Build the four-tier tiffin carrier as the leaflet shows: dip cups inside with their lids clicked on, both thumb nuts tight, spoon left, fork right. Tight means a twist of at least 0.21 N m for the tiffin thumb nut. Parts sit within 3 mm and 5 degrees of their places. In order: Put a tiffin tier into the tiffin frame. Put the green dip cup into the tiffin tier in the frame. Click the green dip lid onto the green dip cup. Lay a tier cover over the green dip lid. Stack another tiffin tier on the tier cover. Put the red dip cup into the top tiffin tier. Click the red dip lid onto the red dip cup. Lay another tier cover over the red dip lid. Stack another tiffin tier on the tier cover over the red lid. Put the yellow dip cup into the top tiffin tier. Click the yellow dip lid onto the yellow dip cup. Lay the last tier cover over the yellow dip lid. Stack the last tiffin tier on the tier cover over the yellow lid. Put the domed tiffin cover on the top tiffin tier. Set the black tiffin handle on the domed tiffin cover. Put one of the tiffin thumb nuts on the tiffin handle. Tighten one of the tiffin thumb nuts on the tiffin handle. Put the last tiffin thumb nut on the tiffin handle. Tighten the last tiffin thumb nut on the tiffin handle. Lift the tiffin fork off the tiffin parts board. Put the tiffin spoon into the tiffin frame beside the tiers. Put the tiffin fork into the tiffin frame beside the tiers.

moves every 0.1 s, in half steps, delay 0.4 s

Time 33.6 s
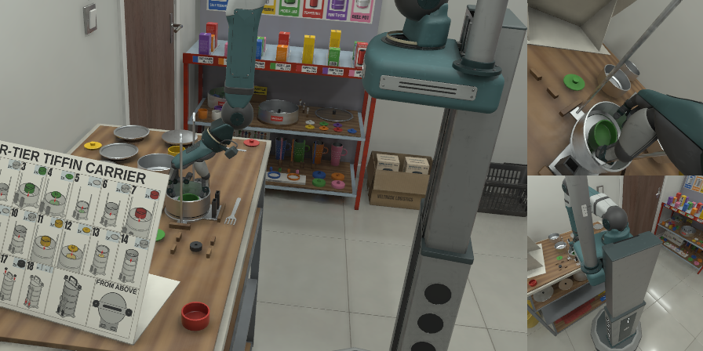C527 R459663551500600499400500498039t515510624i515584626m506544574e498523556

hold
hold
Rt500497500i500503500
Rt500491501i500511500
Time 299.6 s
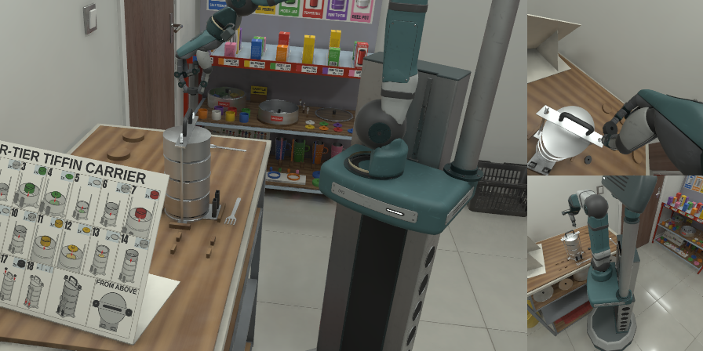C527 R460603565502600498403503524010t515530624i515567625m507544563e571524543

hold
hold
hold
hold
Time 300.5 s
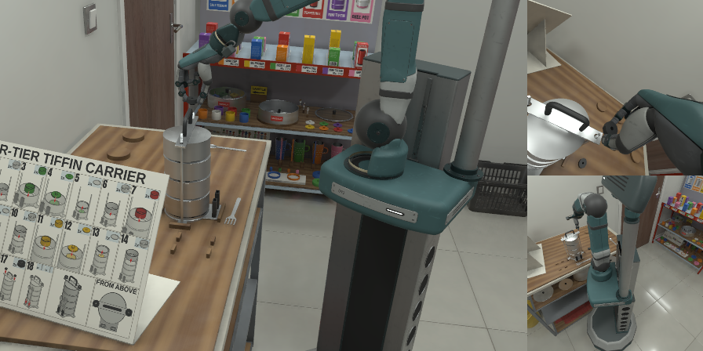C527 R460610569497600500404497527010t515530624i515567625m507544563e569524544

R500510500
R500512498
R500516498
R498518500
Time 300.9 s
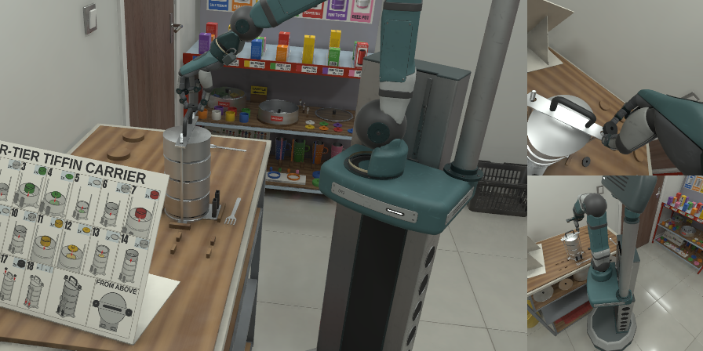C527 R460614568498600500404498527010t515530624i515567625m507544563e567524544

R500514502
R500510500
R500504500
hold
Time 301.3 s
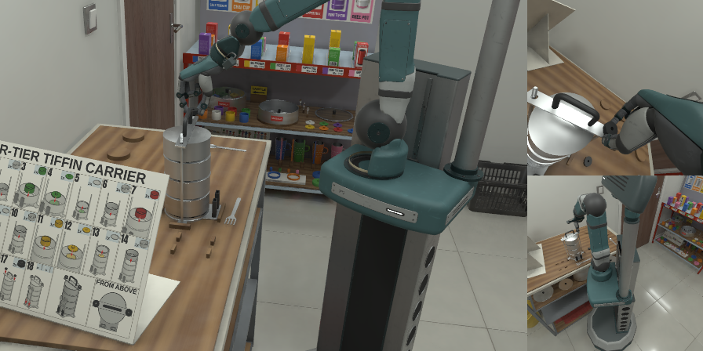C527 R460616568498600499404498527010t515530624i515567625m507544563e566524544

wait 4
R499500506480530506500t501513496i502487496m500501500
R500498510458558514500t501514496i502486496
R504500511447574526500t502516495i502485495
R508502510447576538500
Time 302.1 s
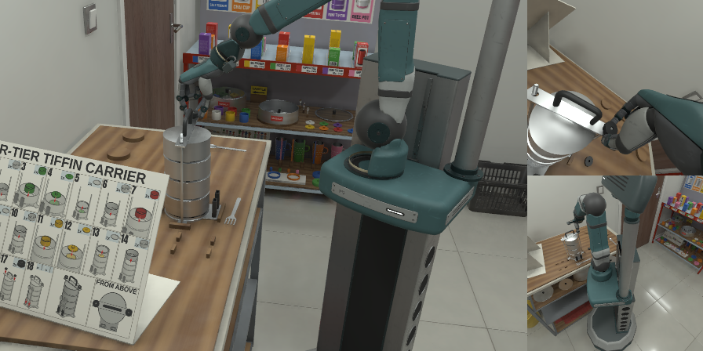C527 R460618568497600499404498527011t515530624i516566625m507544563e565524544

R511504506451568547500
R511506506459556548500t503513497i501490497
R507504506474532533500t501504499i500496499
Rt500499500i500501500
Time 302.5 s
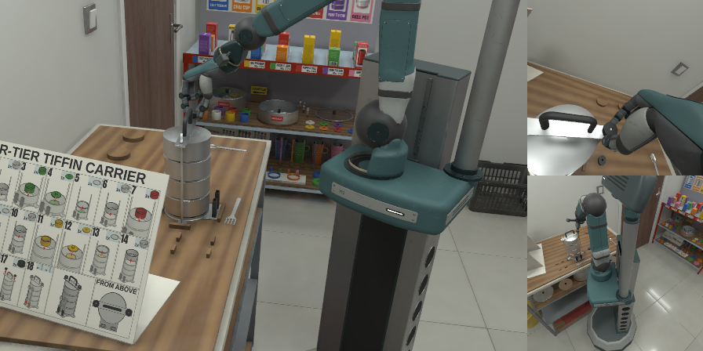C527 R460618568485597479418499557011t514529624i516565625m506545563e567524544

Rt500497500i500503500
R500500502500500500500t500497500i500504500
Ri500503500
Ri501500500
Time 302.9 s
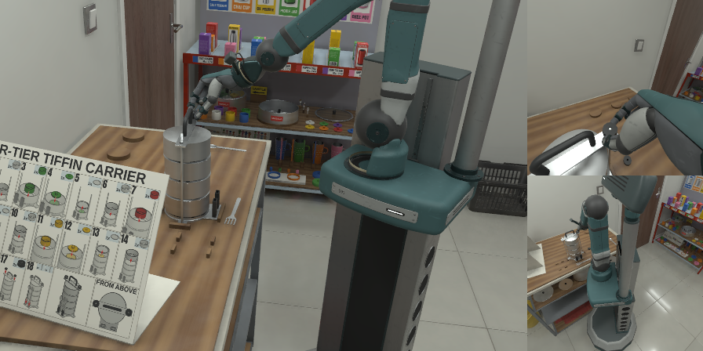C527 R461618568447578466446500584011t514529624i516565625m506545563e572524543

Ri500499500
Ri500499500
hold
hold
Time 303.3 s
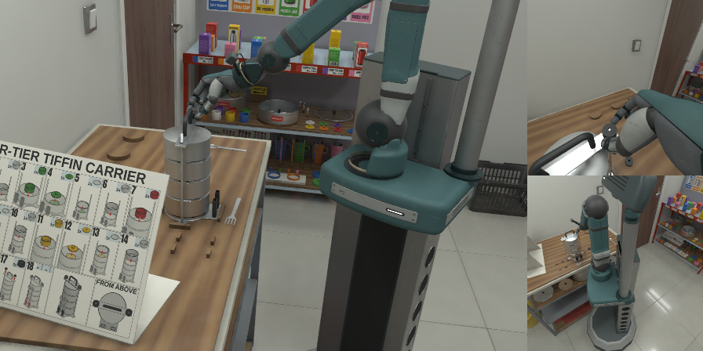C527 R460618569446577466447500585017t513525624i516568625m506545563e572524543

hold
R496498499514482481500
R492496498531460460500t500498500m500500501
R489494496543444452500t501498500i500501500m500499505
R489496496546434457500t501499500i499502500m500498507
R490496492551426464500m500499508
R492498490553420471500t501500500m500500506
R494498489553420481500
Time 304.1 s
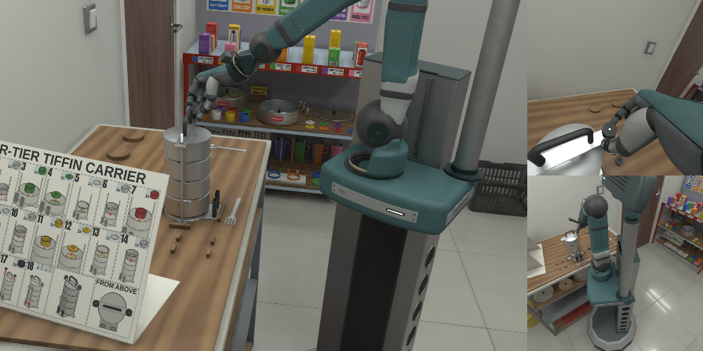C527 R460618569467590470433499574017t513524624i516568625m506545564e571524543

R499498487554422489500t501506500i500497501m500500503
R501500488554426497500
R503502488549434502500i500496500
R502502492532460503500t500499500i500494500
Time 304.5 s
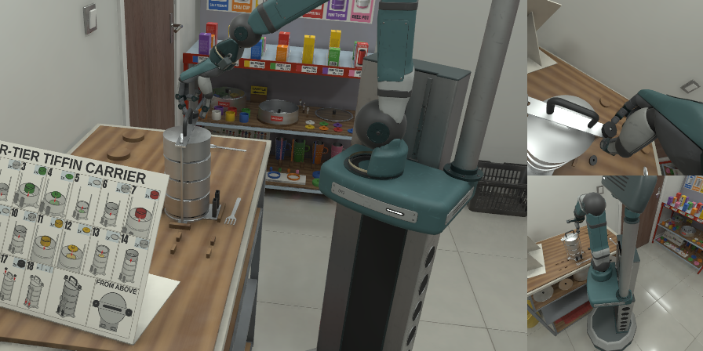C527 R460617569499600498404500529018t514523624i515570625m507543572e565524545

R501500496508488502500t500502499i500496499
R498500502480524498500t500507498i501492498m500501498
R499498506460552496500t500509498i501491497m500500497
R498498510449570499500t501509498i501491497m500500497
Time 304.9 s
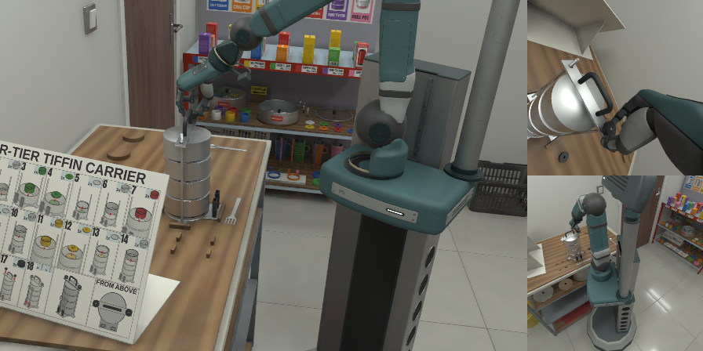C527 R460617568493594533402500480013t515528625i515567626m507543574e566524544

R500498510445576507500t503510498i502490497m500500497
R504498509446580515500t504512497i502489497m500500497
R508500510446582523500t504514497i502487497m500500497
R509502508448578532500t505516496i502486496m500500497
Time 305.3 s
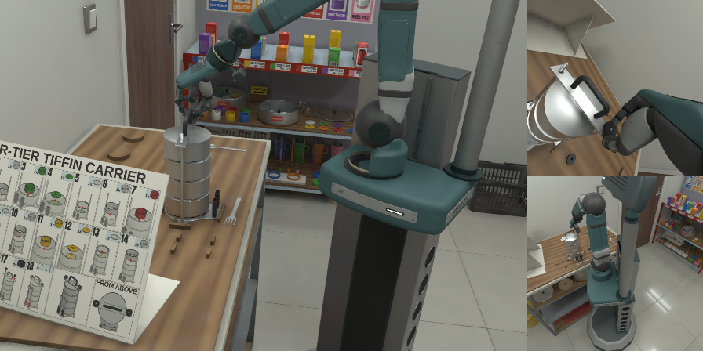C527 R460617568500599517400500501011t513528624i515565625m507544572e565524544

R511504506450572540500t504512497i502489497
R511504504455562546500t501504499i500496499m500500501
R511506504461552547500t500498500i500501500
R505504503477530532500t500496500i500503500
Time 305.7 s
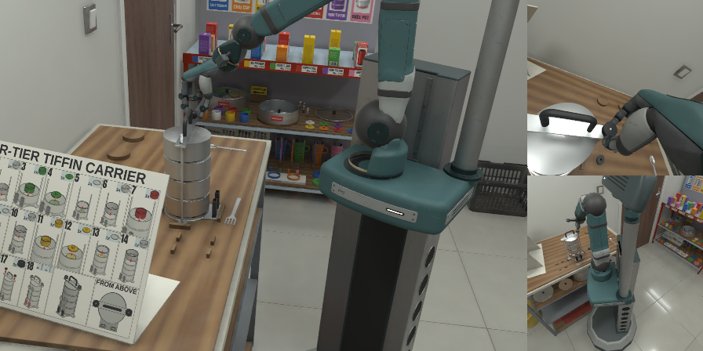C527 R460618568483596477420500560010t513529624i515565625m507544568e567524544

R502502502491512514500t501496500i500503500
R500500502
R500500502503498497500
R496498499515482479500
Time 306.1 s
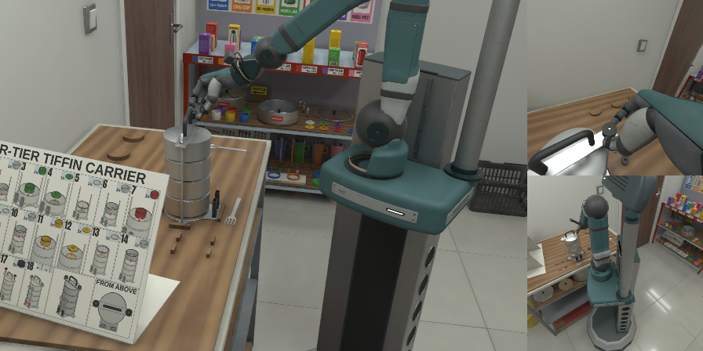C527 R461618568447578466446500584013t512527624i515567625m507543569e572524543

R490496498531462462500t501500500i500501500m500500502
R488494497541444453500t501499500
R489494496546434457500t502499500i500501500m500499503
R491494492551426464500i500501500m499500502
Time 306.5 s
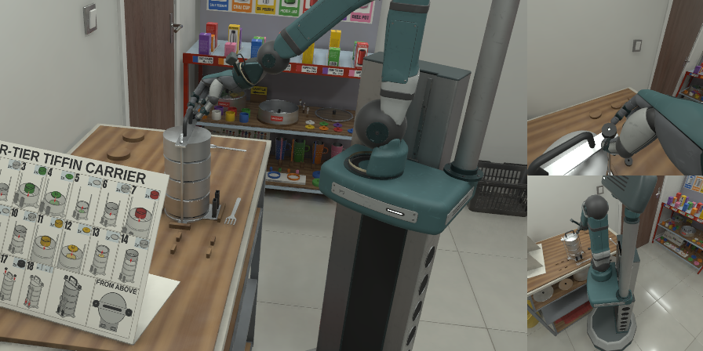C527 R461618569448579466445500584017t513524624i515569625m507544569e572524543

R494498490553420472500m499500502
R494498489553420481500m500501502
R497500487554422489500t500504500i500495500
R501500488554426497500
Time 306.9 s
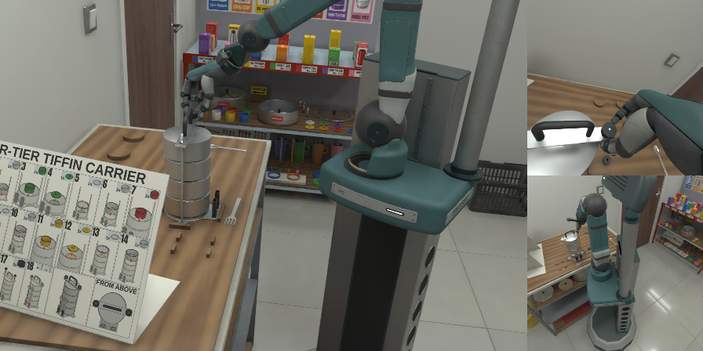C527 R460617569487597481417499555018t514523624i515570625m507543572e567524544

R503502488551434503500t500504500i500495500
R502502492532460503500t500503500i500499500
R501502496508488500500t500503500
R500498502480524498500t500503500
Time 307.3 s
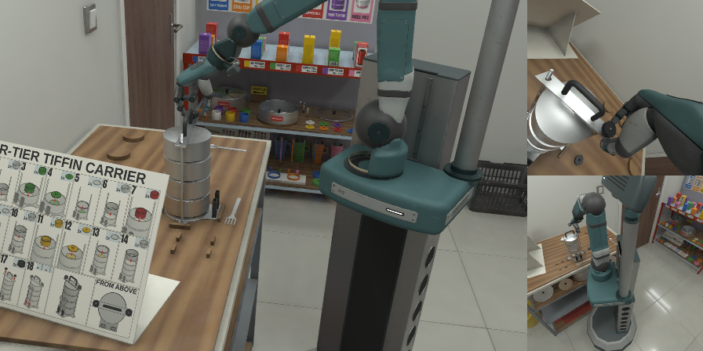C527 R460617568498598521400499495015t515526624i515567626m507544574e565524544

R497498505460552496500t500499500i500498499
R498498510449568499500t501505499i501491498m500500499
R500500510445576507500t502511497i502485496m500500497
R504500511446582515500t503517495i502483495
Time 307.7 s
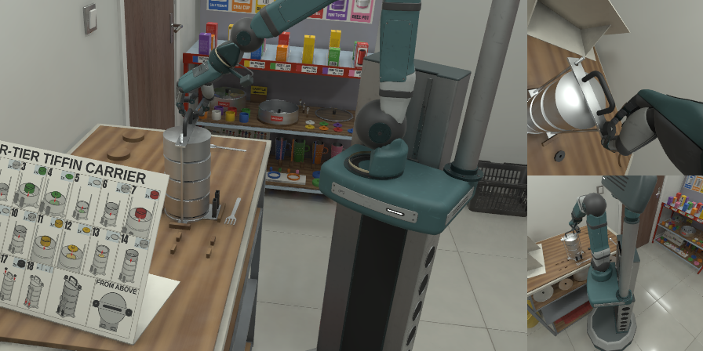C527 R460617568493594532402500480012t515528624i515568626m507544574e566524544

R508500510446582523500t504517495m500500497
R509502508448578532500m500500497
R511504506453570539500t504512497i502488497
R511504504457560546500t501504499i501496499m500500501
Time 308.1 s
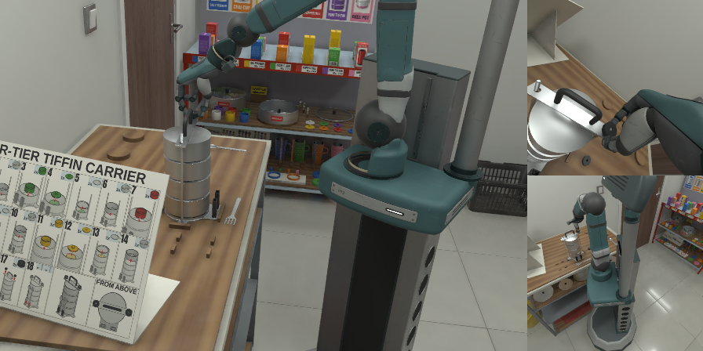C527 R460618568499600498404500529011t513528624i516565625m507544572e564524545

R511504504461550547500t500499500i500501500
R507504504475530531500t500496500i500503500
Ri500503500
R500500502500502502500
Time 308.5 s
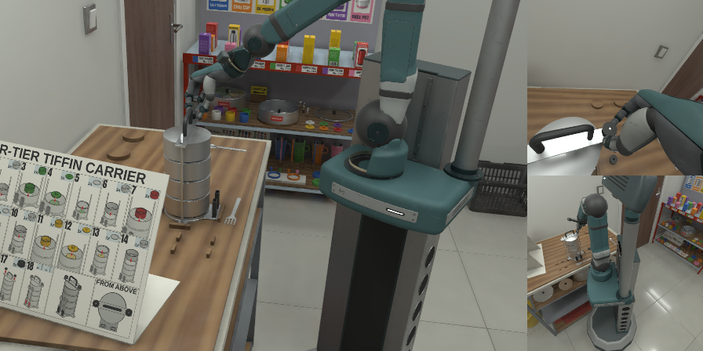C527 R460618568462587469436500577011t513529624i515565625m507544569e570524543

R500500502503498497500
R496498499516482481500
R490496498531462462500
R486494497541444453500t501499500i500501500m500500502
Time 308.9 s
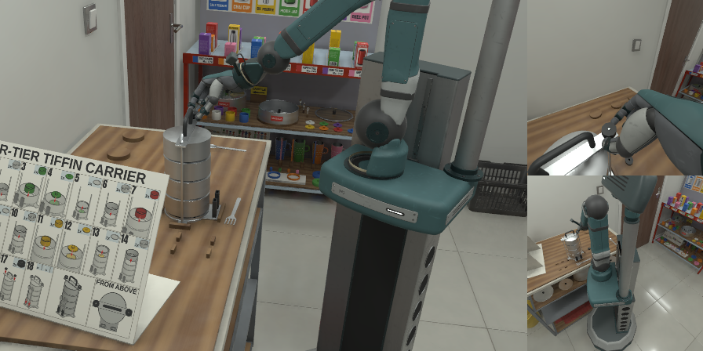C527 R461618568446577466447501585016t512525624i515568625m507544571e572524543

R489494496546434457500t502499500i500502500
R491496492551426464500
R494498490553420472500m499500502
R494498489553420481500t501499501
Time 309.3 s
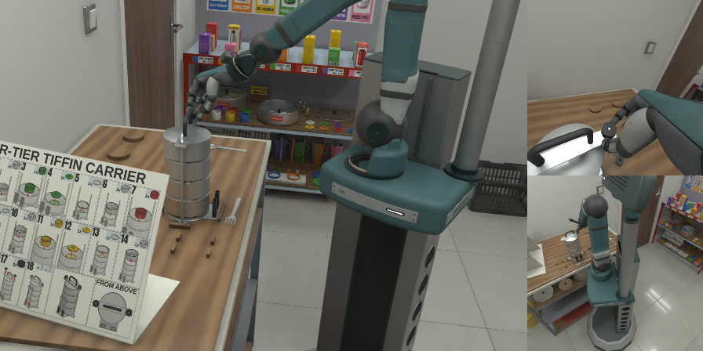C527 R460618569467590470433499574016t513525624i515568625m507544571e570524543

R497500487554420487500t501504501i500495500
R501500488554426497500
R503500488549434502500t500505500
R504502493532460503500t500506500i499500500
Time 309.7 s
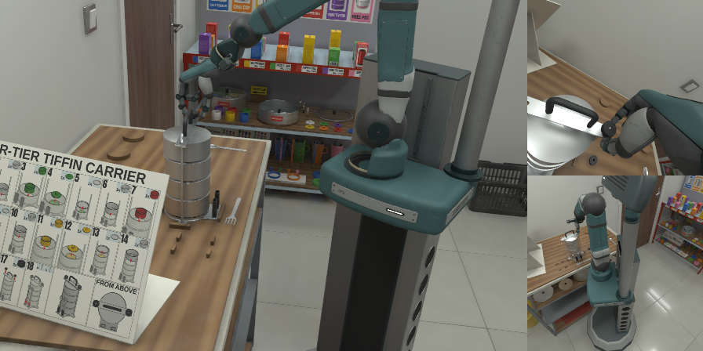C527 R460618569499600498404499529018t515524624i515570625m506544574e565524545

R501502496510488502500t500505500
R498500502480524498500t500505500i500499500
R497498505460552496500t500503499i501494499
R498498510449570499500t502509497i502487497m500500497
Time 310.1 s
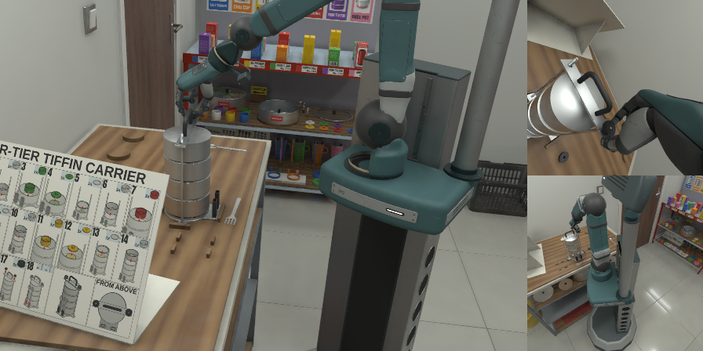C527 R460617568494594532402500480013t515528625i515568626m506544574e566524544

R500500510445576507500t503516494i502482494
R504500509446582515500t504518494i502483495m500500497
R506500510446582523500t505518494m500500497
R509502508448578532500m500500497
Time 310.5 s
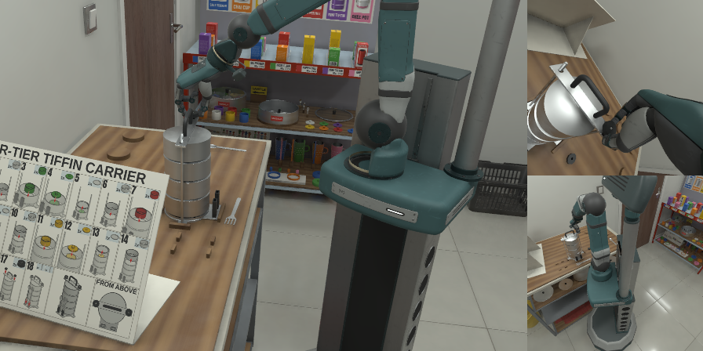C527 R460617568500599517400500501011t513530625i515567626m506544574e565524544

R511502506450572540500t505513497i502488497
R511504504455562546500t502504499i501496499m500500501
R509506504461550547500t500499500i500501500m500500502
R505504503477530532500t500496500i500503500
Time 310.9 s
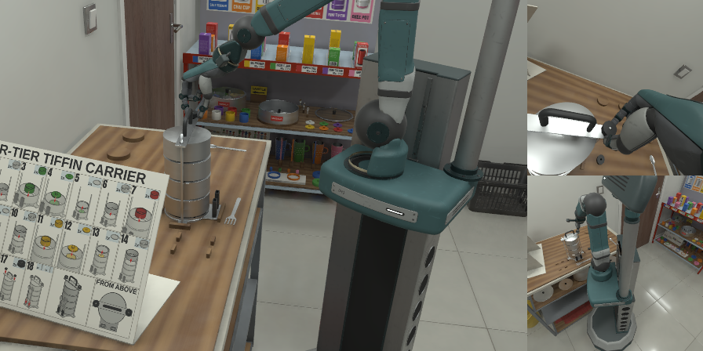C527 R460618568487597481416500555009t512531624i515565625m506544570e566524544

R502502502491512514500t501495500i500504500
R500500502t501496500
Ri500501500
hold
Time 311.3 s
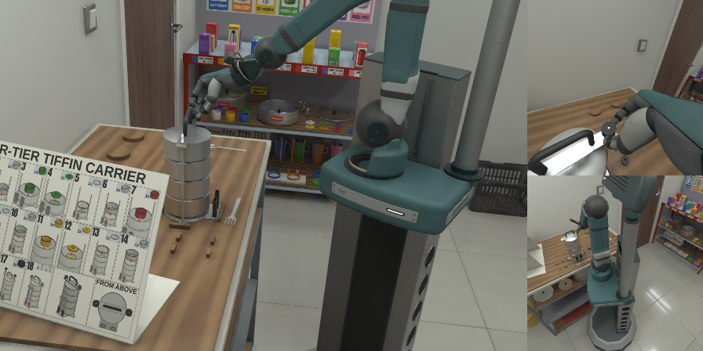C527 R461618568449579466445500584011t511530624i515567625m506544570e571524543

Rt501498500m500500502
Rt502498500i500501500
Rm500500502
Rt502499500m500500502
hold
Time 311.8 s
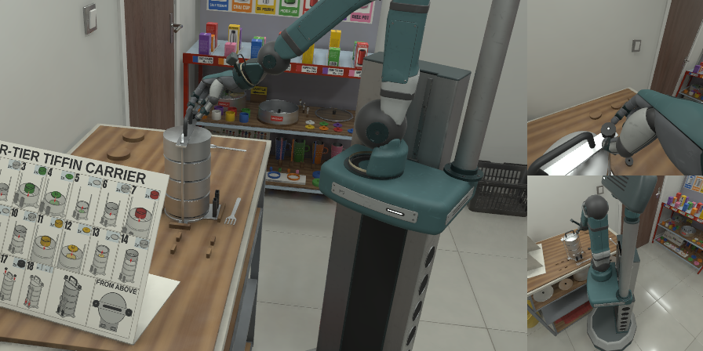C527 R461618569446577466447500585018t513524624i515570625m506544572e572524543

R498500500503498497500
R492498498515482479500
R486494497529462461500
R485494495541444453500
R489496494546434457500
R491496492551426464500
R492496490553420472500
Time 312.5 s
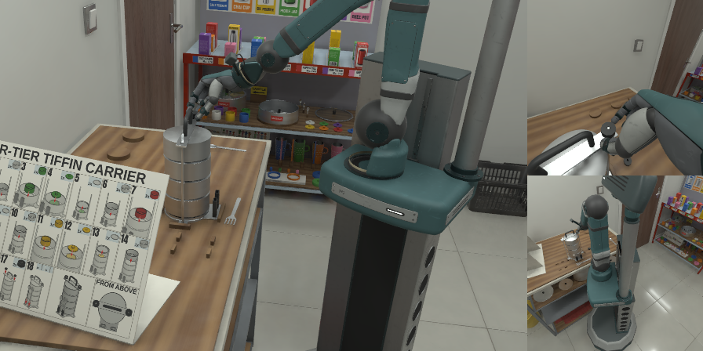C527 R460618569452581467443500582019t515523624i515571625m506544574e571524543

R494498489555418481500
R498500489554420489500t500504501i500495500
R501500488554426497500
R503500488549436502500t500504500i500495500
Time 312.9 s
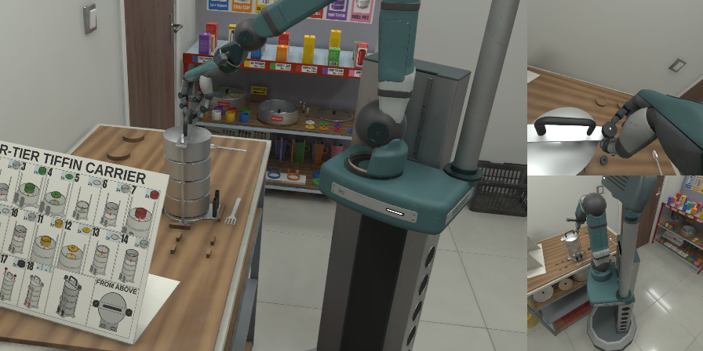C527 R459618568491598484413500549019t515523624i515571625m506544574e566524544

R502502490532460503500t500506500i500499500
Rt500506500
R500500498502498500500t500500499i500498500
R500500500496504499500t501505498i501491498m500500499
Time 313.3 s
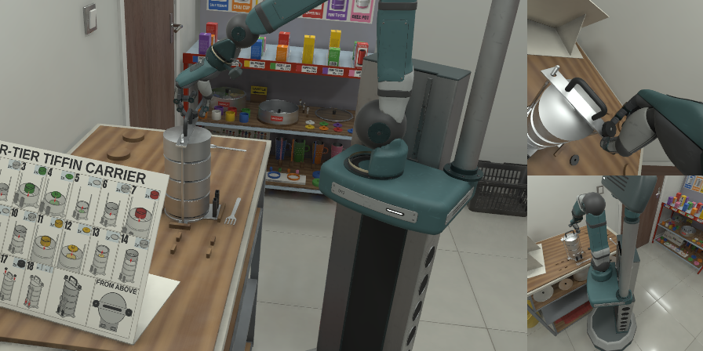C527 R459617568499598522400500494015t515526625i515568626m506544574e565524545

R497500503478526497500t502511496i502485496m500500497
R496498507460552497500t502517495i502481494
R498498510449570499500i502483494m500500497
R500498510446576505500m500500497
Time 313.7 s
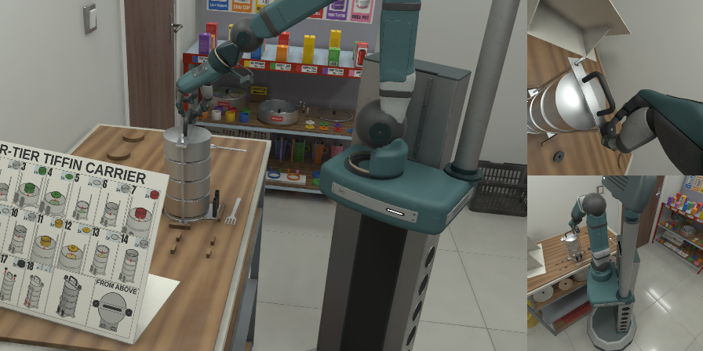C527 R459617567492594534403500477012t515528625i515567626m506544574e566524544

R504500511446580515500i503484495m500500497
R508500512446582523500t503517495m500500497
R510502508448578532500m500500497
R510504508453570539500t503513497i501488497
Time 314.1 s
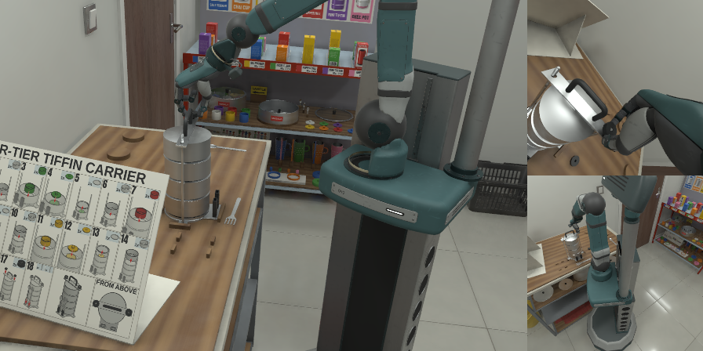C527 R459618568501599512400500508010t514529624i515564625m506544571e564524545

R511506504455562546500t501504499i500496499m500500501
R511506504461550547500t500499500i500501500
R507504504477530532500t500496500i500503500
R502502502494508509500t500496500i500503500
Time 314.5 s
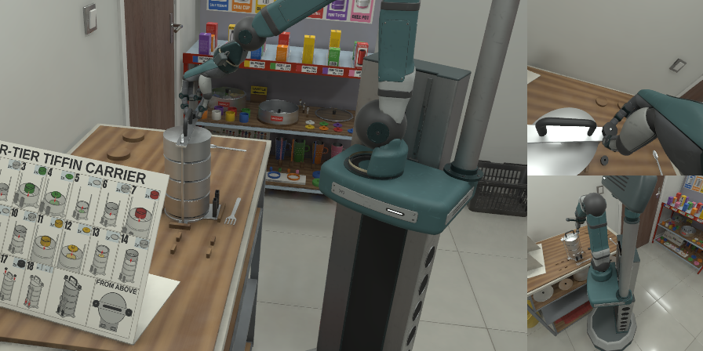C527 R459618568483596477420500560010t513529624i516564625m506544567e567524544

R494498501514484481500
R490496500531462462500t501498500m500500501
R490494498541446453500i500501500m500499503
R491494496546434457500t502499500i500501500m500499504
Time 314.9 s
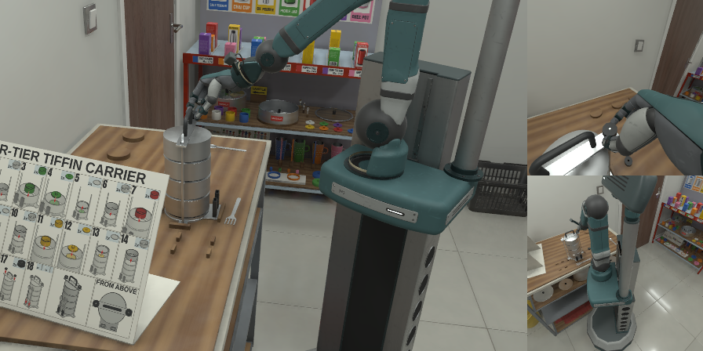C527 R460618568446577466446500584014t513526624i516567626m506544568e571524543

R491496492551426464500i500501500
R492498490553420471500m500500502
R494498489553418481500m500500502
R497500487554420489500t500504501i500494500m500501502
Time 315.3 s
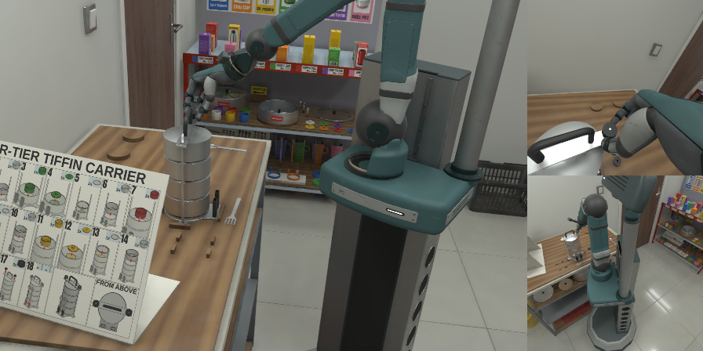C527 R460618568472592472429499570017t514524624i515569626m506544569e569524544

R501500486554426497500
R503502488549436502500t500504500i500494500
R504502493532460503500t500506500i500498500
R501500496t500501499i500497499
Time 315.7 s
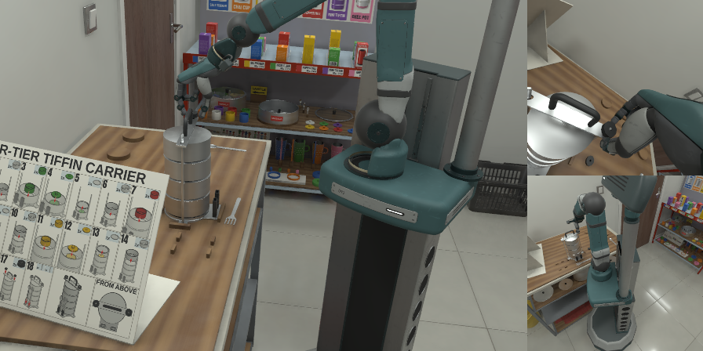C527 R459618568500600503402500522018t515524624i515570626m506543573e564524545

R500500498502498500500t500507498i501491497m500500499
R498500500496504499500t500513496i502484495m500500497
R498498502478526497500t501518495i503481494
R499498506460552497500m500500497
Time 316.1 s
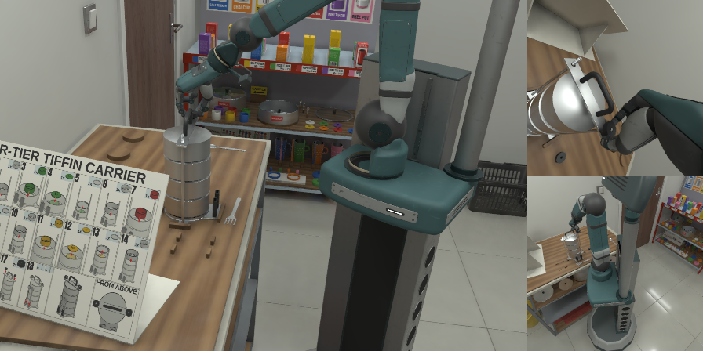C527 R459618568493594534402500478012t515527625i515566626m506544574e566524544

R498498510449568501500m500500497
R502498511446576505500m500500497
R504500511446580515500t504518495m500500497
R506500510446582523500
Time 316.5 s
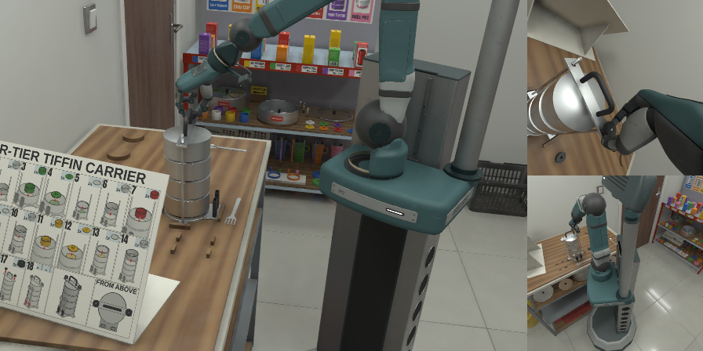C527 R459618568495595529401500483011t515528624i515564625m507544572e565524544

R510502508448578532500t506518495m500500497
R511504506451570539500t505513496i502487496
R511506504455562546500t502505499i501496499m499500500
R511506504462550545500t499499500i500501500m500500502
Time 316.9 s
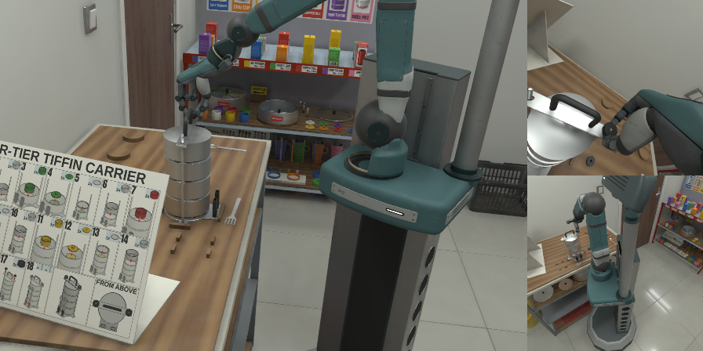C527 R459618568497600493407500536010t512528624i515563625m507544568e564524545

R507504504477530532500t500496500i500503500
R502502502494508509500t500495500i500504500
R496498501514484483500t502495500i500505500m500500502
R490496498531462462500t502497500m500499504
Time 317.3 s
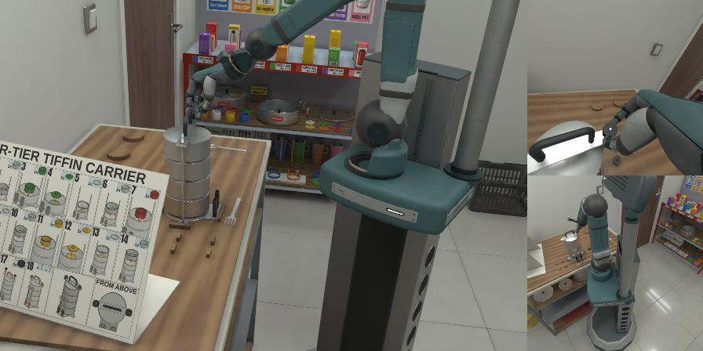C527 R460618568462587469436500577011t513528624i515564625m507544566e570524543

R489496496543444454500t502499500i499502500
R489494496546434457500m500500504
R491494494551426464500t501501500
R494496490553420471500
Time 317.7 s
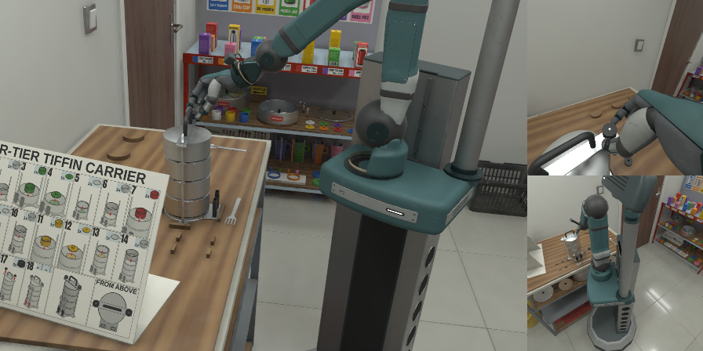C527 R460618568456584468440499580019t513523624i516570626m507544569e570524543

R496500489553420481500m499500501
R497500487554422489500t500504500i500494500
R501500488554426497500
R503502488549434502500t500504500i500494500m500500501
